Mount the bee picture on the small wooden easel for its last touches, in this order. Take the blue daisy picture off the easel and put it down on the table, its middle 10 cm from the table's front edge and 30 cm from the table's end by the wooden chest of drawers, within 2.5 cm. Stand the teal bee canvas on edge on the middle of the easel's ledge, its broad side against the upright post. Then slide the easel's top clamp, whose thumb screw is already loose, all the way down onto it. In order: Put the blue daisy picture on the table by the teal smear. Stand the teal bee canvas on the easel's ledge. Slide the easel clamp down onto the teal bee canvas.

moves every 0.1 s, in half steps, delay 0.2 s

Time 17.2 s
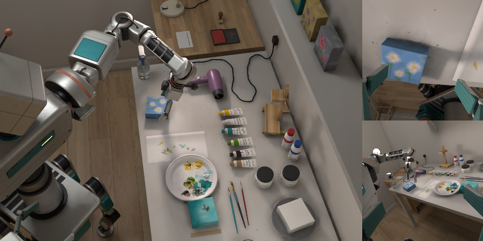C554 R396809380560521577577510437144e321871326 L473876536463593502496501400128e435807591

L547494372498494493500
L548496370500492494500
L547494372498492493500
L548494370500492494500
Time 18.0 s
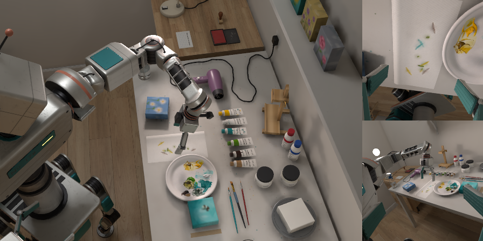C554 R396809380560521577577510437144e321871326 L489874493469595500504502400128e466817565

L547494372498494493500
L547496372500492494500
L547496372500492494500
L547496372500492494500
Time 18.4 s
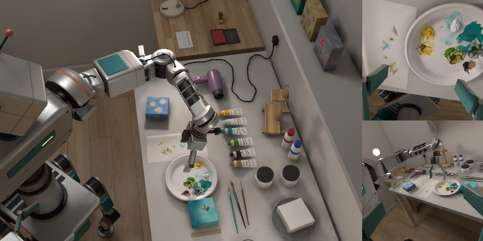C554 R396809380560521577577510437144e321871325 L497873471472596499508501400128e477819546

L547496372499494491500
L547496372499494491500
L547494372499494491500
L547494374500494494500
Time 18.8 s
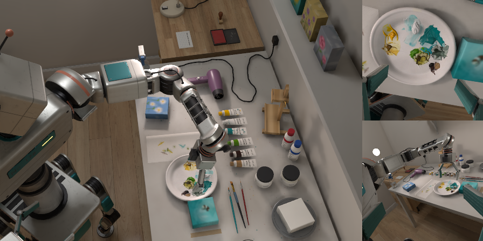C554 R396809380560521577577510437144e321871325 L506872447475597498513501401128e484819520

L543496388500494494500
L537498407500494494500
L524500441
hold
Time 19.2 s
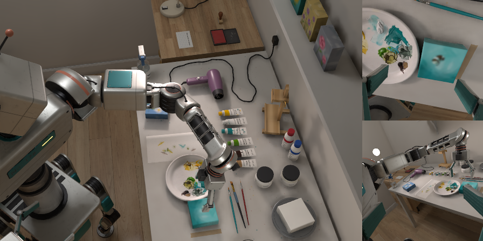C554 R396809380560521577577510437144e321871325 L512871428477597498516501401128e484818502

hold
hold
hold
L502528501498500499500
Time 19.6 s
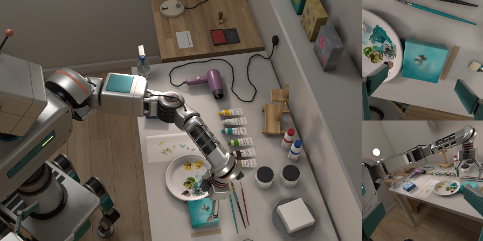C554 R396809380560521577577510437144e321871325 L515871421479598497517501402128e483818493

L504556501
L503582503498498499500
L504586501
L501570502
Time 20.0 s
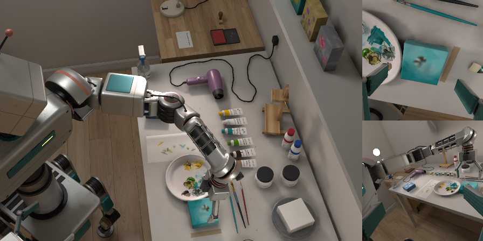C554 R396809380560521577577510437144e321871325 L515875421480598497517500402128e483820493

L502548501
L500526500
hold
hold
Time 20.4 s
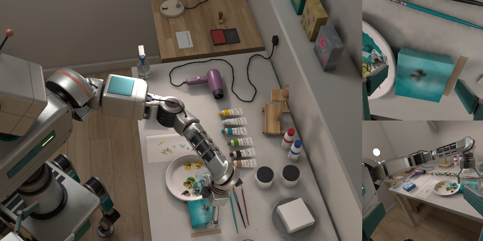C554 R396809380560521577577510437144e321871325 L516887421480598496518500402128e482827494

L500500500500500500460
L500500500500500500460
L500500500500500500460
hold
